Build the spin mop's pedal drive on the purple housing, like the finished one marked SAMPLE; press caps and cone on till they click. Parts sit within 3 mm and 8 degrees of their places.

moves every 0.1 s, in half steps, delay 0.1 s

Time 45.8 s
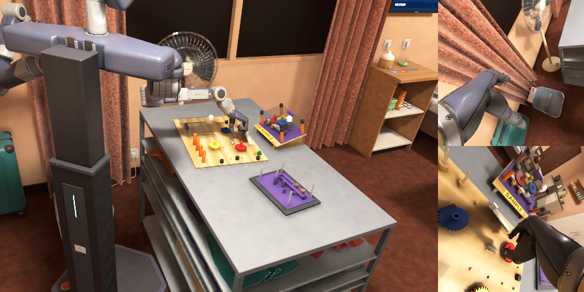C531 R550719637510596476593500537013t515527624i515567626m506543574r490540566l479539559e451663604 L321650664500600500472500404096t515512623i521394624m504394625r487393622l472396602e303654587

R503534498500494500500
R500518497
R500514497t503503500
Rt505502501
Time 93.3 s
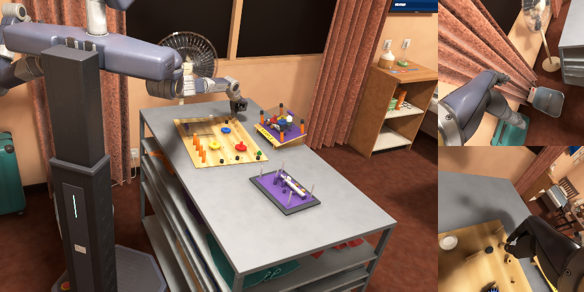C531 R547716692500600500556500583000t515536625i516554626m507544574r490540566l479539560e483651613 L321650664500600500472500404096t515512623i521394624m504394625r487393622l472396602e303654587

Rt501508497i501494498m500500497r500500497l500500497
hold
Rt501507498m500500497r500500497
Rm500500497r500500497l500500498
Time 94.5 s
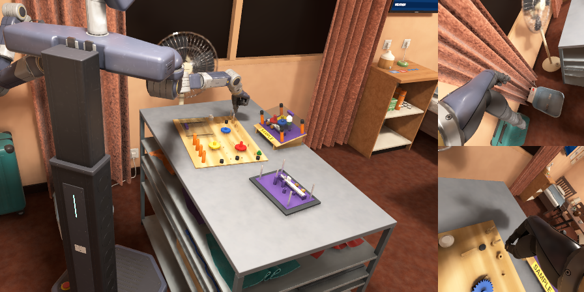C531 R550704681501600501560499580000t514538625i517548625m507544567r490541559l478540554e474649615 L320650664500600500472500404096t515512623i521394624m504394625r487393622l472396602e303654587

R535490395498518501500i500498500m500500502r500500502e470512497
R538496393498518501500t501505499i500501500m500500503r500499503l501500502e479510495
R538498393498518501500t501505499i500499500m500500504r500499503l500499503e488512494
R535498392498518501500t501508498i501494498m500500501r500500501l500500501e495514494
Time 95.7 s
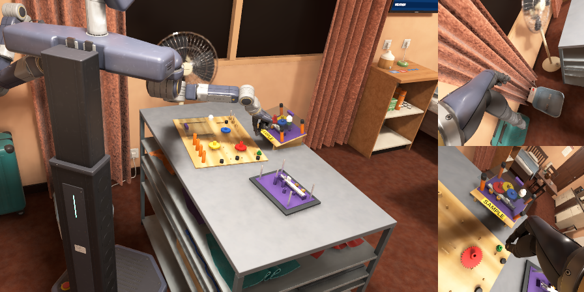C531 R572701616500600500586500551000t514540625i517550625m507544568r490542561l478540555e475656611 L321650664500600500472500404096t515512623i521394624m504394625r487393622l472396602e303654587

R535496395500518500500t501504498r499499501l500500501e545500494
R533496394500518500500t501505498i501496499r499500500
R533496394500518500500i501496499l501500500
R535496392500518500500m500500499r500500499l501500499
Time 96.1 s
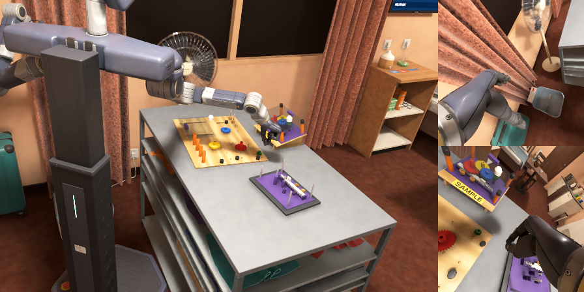C531 R579700593500600500592499538000t514541624i517552626m507544569r490541561l478540556e486657609 L321650664500600500472500404096t515512623i521394624m504394625r487393622l472396602e303654587

R533496394500518500500t501504499e563498481
R535496395500518500500e565492480
R535496395498518501500e565494474
R535496395500518500500i501497499e565496467
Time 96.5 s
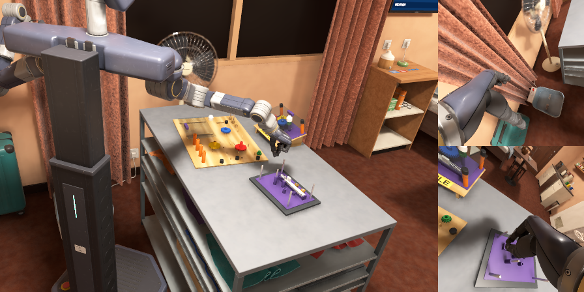C531 R587699571500600500597500525000t514540624i517551626m507544568r490541561l479540555e501656604 L321650664500600500472500404096t515512623i521394624m504394625r487393622l472396602e303654587

R533498396500518500500e564498463
R531508400500518500500e558500460
R528522413500516500500t501503499i500499500e548504460
R516536444i500500499m500500501r500500501l500500501e523512471
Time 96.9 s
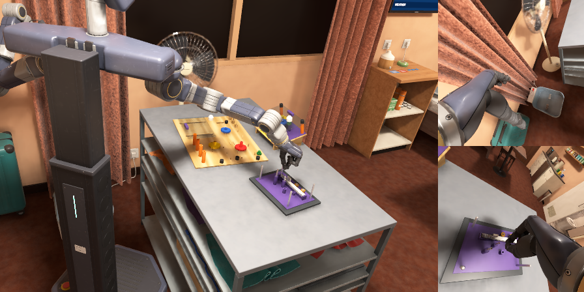C531 R593701550499600501599501513000t514540624i518550625m507544568r490541561l479540555e514656595 L321650663500600500472500404096t515512623i521394624m504394625r487393622l472396602e303654587

R507542475499504498500t501504498i500498499m500500502e501518484
R501528494m500500501
Rm500500499
Rr500500499l500500499
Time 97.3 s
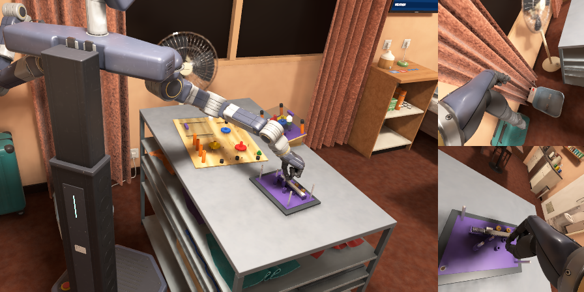C531 R594707547500600500599500511000t514540623i518552625m507544569r490541562l478540556e514659593 L321650664500600500472500404096t515512623i521394624m504394625r487393622l472396602e303654587

hold
hold
hold
Rl501500500
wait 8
R499500498
hold
hold
R496470508500496500500t501502499i501499499
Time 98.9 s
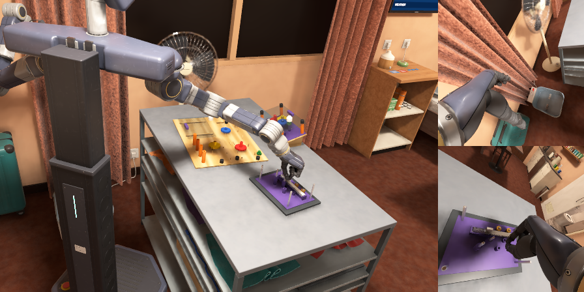C531 R594707547500600500599500511000t514540623i518552625m507544568r490541561l479540555e514659593 L321650664500600500472500404096t515512623i521394624m504394625r487393622l472396602e303654587

R492446523500492500500t500496500i499505501m500500502r500500502l500500502
R483456555500484500500t500489500i499512501m500500505r500498503l500499504
R472480583500476500500t500488501i498513501m500500506r500498503l500499504e460494537
R467494596501472502500r500500502l500500502e450498539
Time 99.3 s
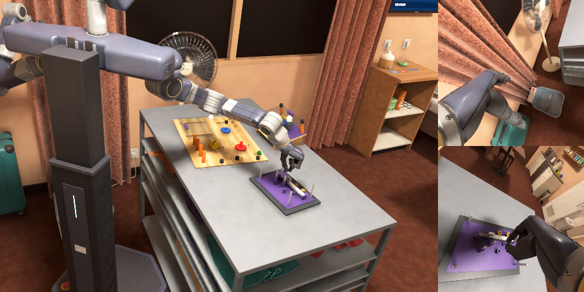C531 R591700555500600500598500520003t514534623i517559626m507544572r490540563l478539558e509657599 L321650663500600500472500404096t515512623i521394624m504394625r487393622l472396602e303654587

R466500599501472502500t501497500i499503499r500500502e446502532
R468502598500472500500r500501501e444504529
R468502595500474500500t500501500r500501501
R468502595501476502500i499500500
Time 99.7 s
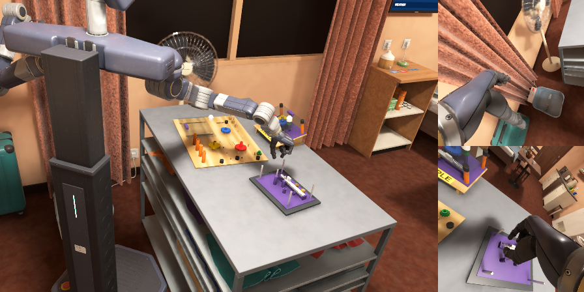C531 R584699577500600500592500540010t515529624i516564625m507544575r490540565l478539559e497658605 L321650664500600500472500404096t515512623i521394624m504394625r487393622l472396602e303654587

R468500598501476502500r500500501
R468500598500478500500e449496518
R468502598500478500500e451494518
R468502598503480500500e456494515
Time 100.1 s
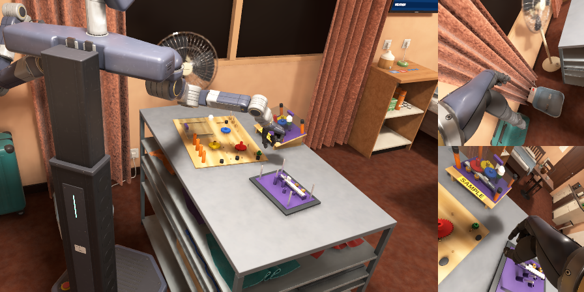C531 R577700599500600499584500555010t515529624i515565625m507544575r490540566l478539559e485657609 L321650664500600500472500404096t515512623i521394624m504394625r487393622l472396602e303654587

R468502598501480502500e458496511
R469500597500482500500t500501500e462494508
R469500597502482499500e464492509
R468500598502484499500
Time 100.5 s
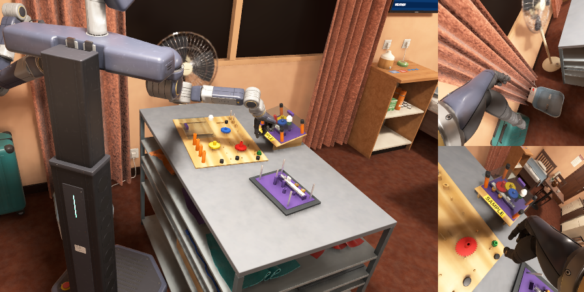C531 R569700624500600500573500568009t515530624i515565625m507544575r490540566l478539559e477656611 L321650664500600500472500404096t515512623i521394624m504394625r487393622l472396602e303654587

R468500598500484500500
R469502597500486500500
R469502597501488502500e483486507
R469500597501488502500e489482508
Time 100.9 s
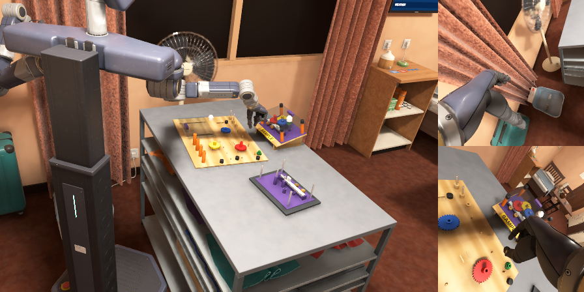C531 R563701643500600499567500575009t515530624i515565625m507544575r490540566l478539559e472654613 L321650664500600500472500404096t515512623i521394624m504394625r487393622l472396602e303654587

R469500597502488499500e493484508
R469502597502490499500e498486507
R468500598502492499500e503484508
R469500597502492499500
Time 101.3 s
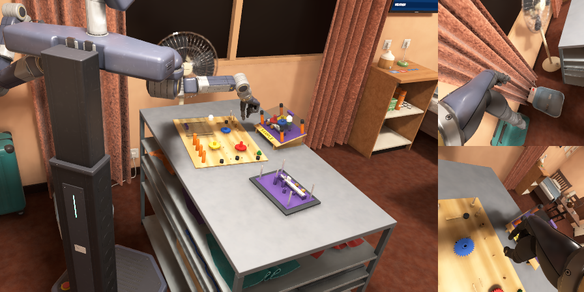C531 R556701665500600500560500580009t515530624i515565625m507544575r490540566l478539559e471651614 L321650664500600500472500404096t515512623i521394624m504394625r487393622l472396602e303654587

R469500597500492500500
R470504591500494500500
R473510582503496500500
R481522556
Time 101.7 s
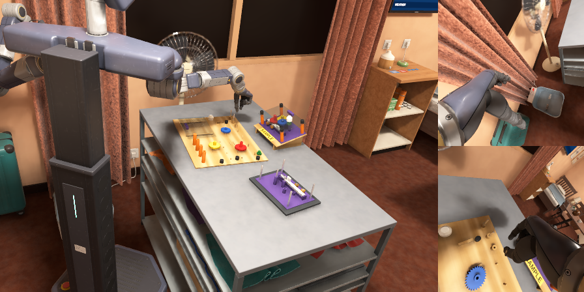C531 R549702686500600499556501583009t515530624i515565625m507544575r490540566l478539559e477647615 L321650664500600500472500404096t515512623i521394624m504394625r487393622l472396602e303654587

R492532526
R498524507
hold
hold
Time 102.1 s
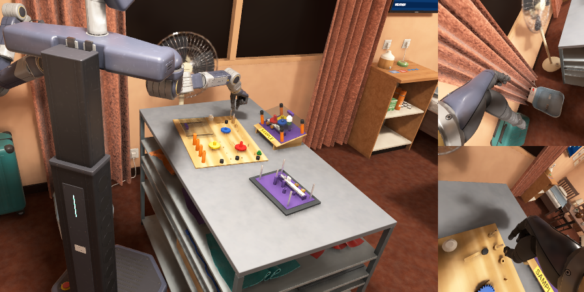C531 R547707692500600500555500583009t515530624i515565625m507544575r490540566l478539559e480648614 L321650664500600500472500404096t515512623i521394624m504394625r487393622l472396602e303654587

R502498496
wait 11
R502498496
hold
hold
hold
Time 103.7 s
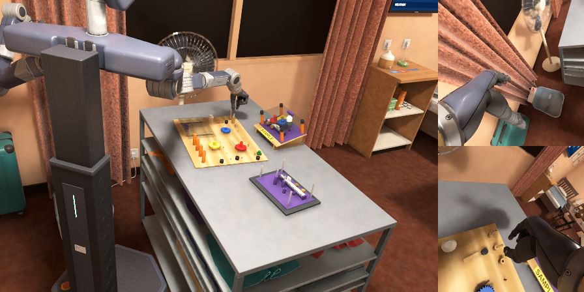C531 R547707692500600500556500583009t515530624i515565625m507544575r490540566l478539559e480648614 L321650664500600500472500404096t515512623i521394624m504394625r487393622l472396602e303654587

R500524497
R499546496
R499546496
R500532497
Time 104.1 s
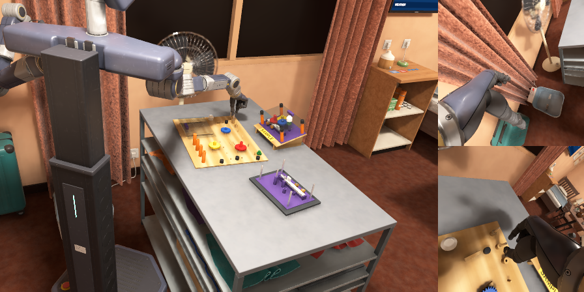C531 R547715692499600500556500583009t515530624i515565625m507544575r490540566l478539559e482651613 L321650664500600500472500404096t515512623i521394624m504394625r487393622l472396602e303654587

R500516497
R500504497
hold
hold
R499498498
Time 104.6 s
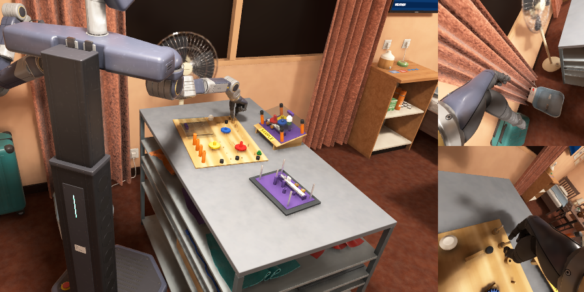C531 R547716692500600500556500583009t515530624i515565625m507544575r490540566l478539559e483652612 L321650664500600500472500404096t515512623i521394624m504394625r487393622l472396602e303654587

hold
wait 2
Rt500503500i500496500
hold
Ri500496500
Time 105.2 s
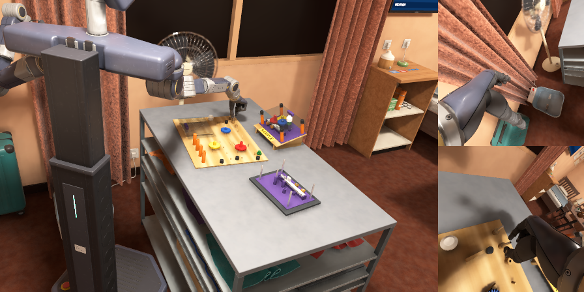C531 R547716692500600500556500583006t515532624i515563626m507544575r490540566l478539559e483652612 L321650664500600500472500404096t515512623i521394624m504394625r487393622l472396602e303654587

Rt500503500i501496500
Ri501496500
Rt500503500i501495500
Rt500503500i500495500
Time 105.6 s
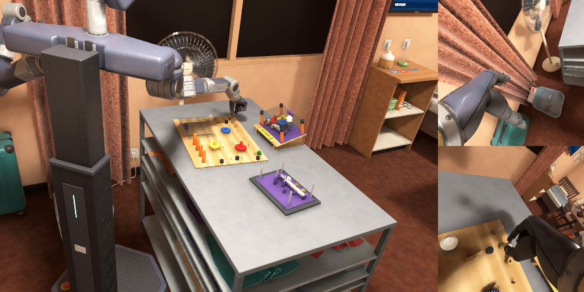C531 R547716692500600500556500583001t515535624i516558626m507544575r490540566l478539559e483652612 L321650664500600500472500404096t515512623i521394624m504394625r487393622l472396602e303654587

Rt500503501i500495500
Rt500501501
Rt500503499i501495498m500500499r500500499
Rt501505497i501494497m500500497r500500497l501500498
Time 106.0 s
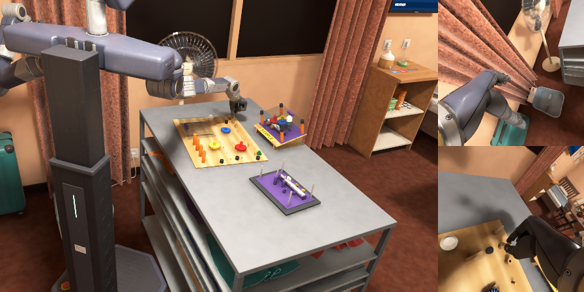C531 R547716692500600500556500583000t515536625i516554626m507544575r490540566l478539559e483652613 L321650664500600500472500404096t515512623i521394624m504394625r487393622l472396602e303654587

Rt501508498i501494498
Rt501509498i501493498m500500497r500500497l501500497
Rt500508498i501492498m500500497r500500497
Rt500507498m500500497l500500498
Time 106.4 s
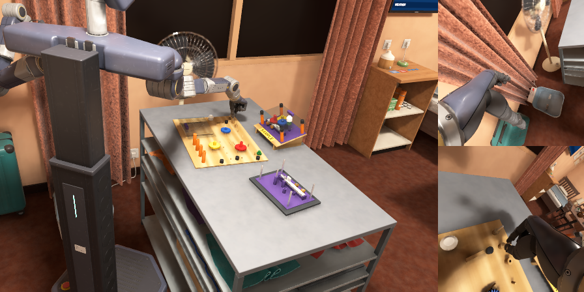C531 R547716692500600500556500583000t515537624i516554626m507544571r490540563l479539556e483652612 L321650664500600500472500404096t515512623i521394624m504394625r487393622l472396602e303654587

hold
Rm500500497r500501498l500501498
R499482496
R501452494e484480512
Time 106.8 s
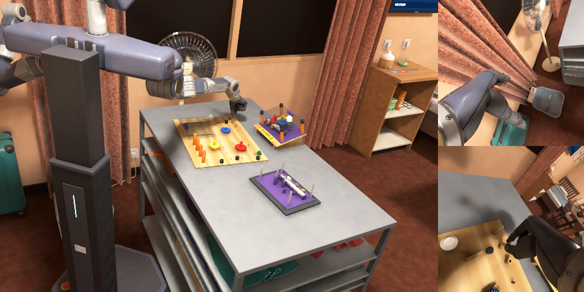C531 R547715692500600500556500583000t515537624i516554626m507544567r490541560l479540554e482652613 L321650664500600500472500404096t515512623i521394624m504394625r487393622l472396602e303654587

R507438475500502500500e468478514
R518446440500508500500
R528464413500514500500
R533482399498518501500
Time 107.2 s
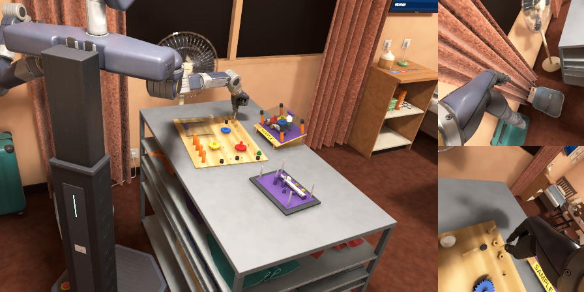C531 R549705684500600501559499581000t514537624i516554626m507544567r490541559l479540554e473650614 L321650664500600500472500404096t515512623i521394624m504394625r487393622l472396602e303654587

R535496392498518501500
R537498391498518501500e482516493
R535498392498518501500e488510494
R535496395500518500500e495512494
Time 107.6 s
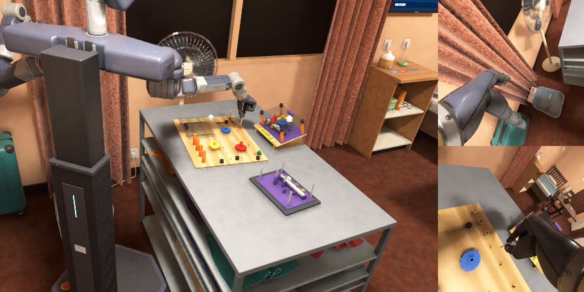C531 R557703659500600501571500571000t514537624i516554626m507544567r490541559l479540554e468654613 L321650664500600500472500404096t515512623i521394624m504394625r487393622l472396602e303654587

R535496392500518500500e502514493
R535496392498518501500e508512494
R536496394498518501500e515510494
R536498394498518501500t502507498r499501499e521510495
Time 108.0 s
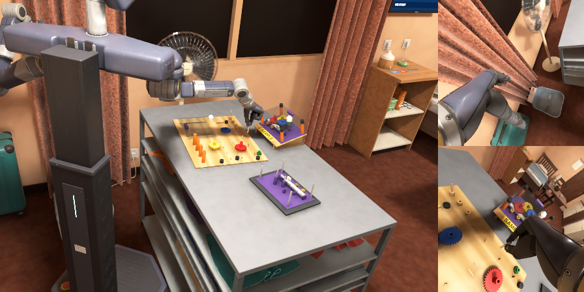C531 R565702636500600501580500560000t514537624i516554626m507544567r490541559l479540554e470657611 L321650664500600500472500404096t515512623i521394624m504394625r487393622l472396602e303654587

R535496392500518500500e525508497
R535496392500518500500e531508495
R533496394498518501500e537506493
R535496395498518501500e541506492
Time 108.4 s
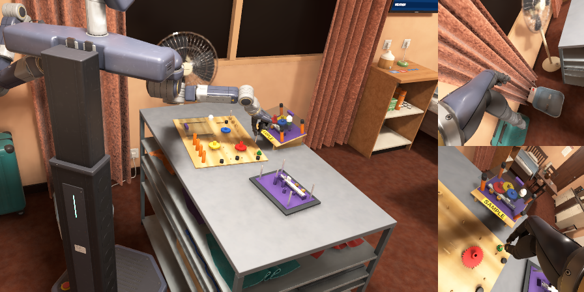C531 R572701613500600500587500549000t515537625i516554626m507544567r490541559l479541554e476658610 L321650664500600500472500404096t515512623i521394624m504394625r487393622l472396602e303654587

R536498394500518500500e546504491
R536498394500518500500e550502491
R533496394500518500500e555502487
R533494394500518500500e557502483
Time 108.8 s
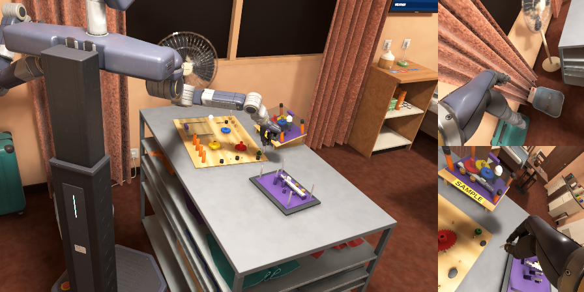C531 R579701593500600500592500538000t515537625i516554626m507544567r490541559l479541554e487659608 L321650664500600500472500404096t515512623i521394624m504394625r487393622l472396602e303654587

R533496394500518500500e561500478
R535496395499518498500e564496475
R535496395500518500500
R535496395500518500500
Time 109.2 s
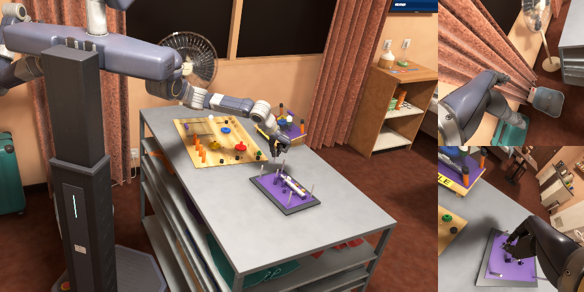C531 R586700571500600500597500525000t515537625i516554626m507544567r490541559l479541554e501659602 L321650664500600500472500404096t515512623i521394624m504394625r487393622l472396602e303654587

R531504398500518500500
R531514403499516498500e555500460
R523526426499512498500
R512540462500508500500
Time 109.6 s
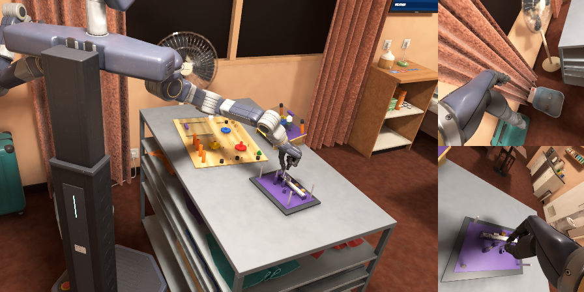C531 R593702549500600500599500513000t515537625i516554626m507544567r490541559l478541554e513659594 L321650663500600500472500404096t515512623i521394624m504394625r487393622l472396602e303654587

R503536488
R499518498
hold
hold
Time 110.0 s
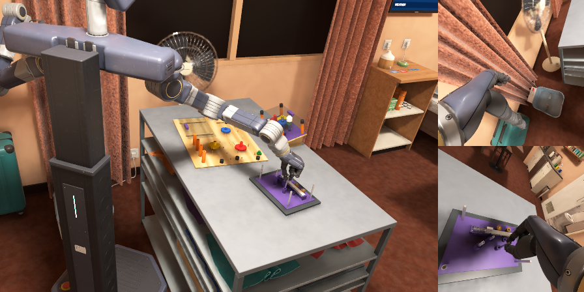C531 R594708547500600500599500511000t515537625i516554626m507544567r490541559l478541554e513661592 L321650664500600500472500404096t515512623i521394624m504394625r487393622l472396602e303654587

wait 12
R499500498
hold
hold
R500502497
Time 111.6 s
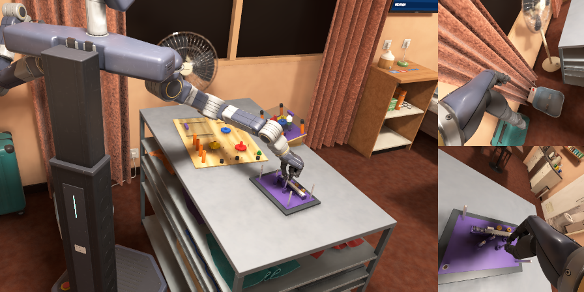C531 R594708547500600500599500511000t515537625i516554626m507544567r490541559l478541554e513661592 L321650664500600500472500404096t515512623i521394624m504394625r487393622l472396602e303654587

R502504499
R502508499
R499510498
hold
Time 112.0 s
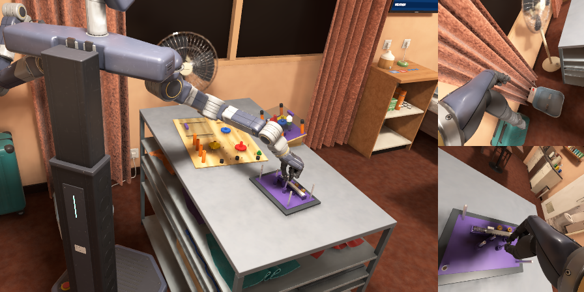C531 R594709547500600500599500511000t515537625i516554626m507544567r490541559l478541554e512662592 L321650664500600500472500404096t515512623i521394624m504394625r487393622l472396602e303654587

hold
hold
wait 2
R499516498
R498530497
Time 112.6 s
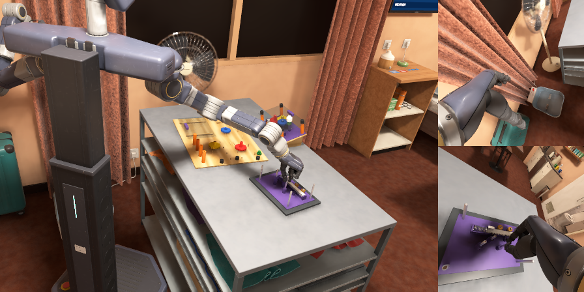C531 R594710547500600500599500511000t515537625i516554626m507544567r490541559l479541554e512663592 L321650664500600500472500404096t515512623i521394624m504394625r487393622l472396602e303654587

R498522497
hold
R499500498
hold
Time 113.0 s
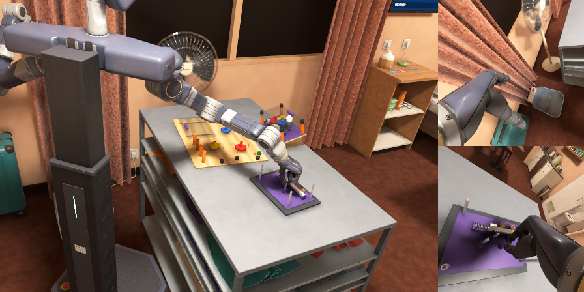C531 R593714547500600500599500511000t515537625i516554626m507544567r490541559l478541554e511664591 L321650664500600500472500404096t515512623i521394624m504394625r487393622l472396602e303654587

Rt500506498i501494498
Rt500502499i500498499
Rt500499500i500501500
Rt501498500i500502500
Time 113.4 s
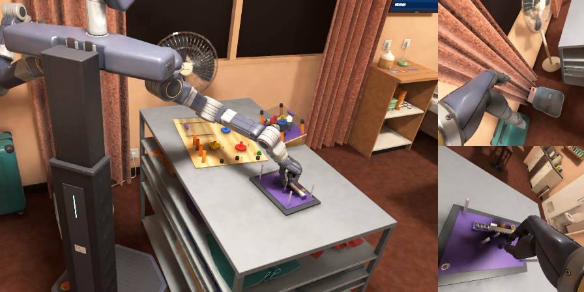C531 R593714547500600500599500511000t515536624i516554626m507544567r490541559l479541554e511664591 L321650664500600500472500404096t515512623i521394624m504394625r487393622l472396602e303654587

Rt501497500i500503500
Rt500496500i499504500
Ri499506500m500500502r500500502l500499502
Rt499500500i500504500l501498503
